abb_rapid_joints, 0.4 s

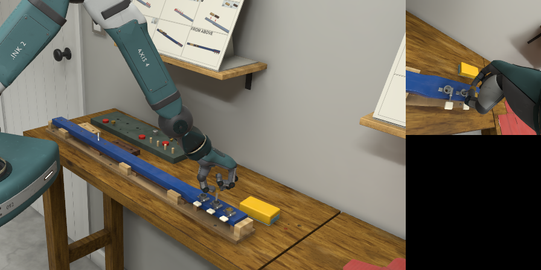R joints -34 32 121 -10 0, 488 304 959, 2 1 -100, 83 56 2, 3, tips 18 33 106, 19 58 108, 7 44 67. Torso joints 709. Base. Camera 682 -700 1547, -21 89 -39, 97 25 5
MoveAbsJ [-33.7,31.6,120.8,-10.5,-0.3], vmax, fine, tool0;
g_MoveTo 2.7;
Set_thumb [17.7,33.2,106.3];
Set_index [18.8,57.5,108.0];
Set_middle [6.7,44.2,67.4];
Set_torso [709.1];
Set_base [0.0,0.0,0.0];

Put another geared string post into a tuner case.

MoveAbsJ [-33.9,34.3,120.6,-13.2,-0.3], vmax, fine, tool0;
g_MoveTo 0.9;
Set_thumb [17.0,33.7,106.1];
Set_index [19.3,54.5,106.2];
Set_middle [6.7,44.3,67.9];
